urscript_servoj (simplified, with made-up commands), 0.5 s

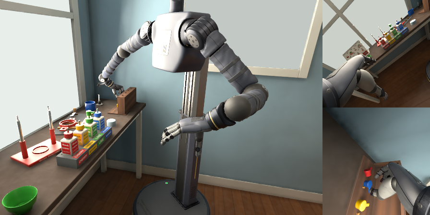R joints 21 68 -83 34 100 -77 102, 97 -695 846, -25 43 -87, -87 -50 0, 20, tips 15 22 124, 15 71 125, 6 43 74, -10 40 66, -22 39 59. L joints -36 33 46 109 97 -81 -72, 290 431 1015, 18 -19 -96, -65 72 -26, 96, tips 15 12 123, 21 -106 124, 4 -106 125, -13 -107 122, -28 -104 102. Torso joints 874. Base. Camera 667 908 1362, -49 -81 -33, -86 51 4
right: servoj([0.3740, 1.1903, -1.4567, 0.5907, 1.7423, -1.3393, 1.7870])
right: rq_move(201)
right: set_thumb([0.015, 0.022, 0.124])
right: set_index([0.015, 0.071, 0.125])
right: set_middle([0.006, 0.043, 0.074])
right: set_ring([-0.010, 0.040, 0.066])
right: set_little([-0.022, 0.039, 0.059])
left: servoj([-0.6275, 0.5715, 0.8059, 1.9002, 1.6870, -1.4051, -1.2650])
left: rq_move(0)
left: set_thumb([0.015, 0.012, 0.123])
left: set_index([0.021, -0.106, 0.124])
left: set_middle([0.004, -0.106, 0.125])
left: set_ring([-0.013, -0.107, 0.122])
left: set_little([-0.028, -0.104, 0.102])
set_torso([0.874])
set_base([0.000, 0.000, 0.0000])

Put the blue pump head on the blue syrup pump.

right: servoj([0.3331, 1.1225, -1.4471, 0.5333, 1.7513, -1.3028, 1.7884])
right: rq_move(200)
right: set_thumb([0.016, 0.022, 0.124])
right: set_little([-0.021, 0.039, 0.059])
set_base([0.000, 0.000, 0.0003])
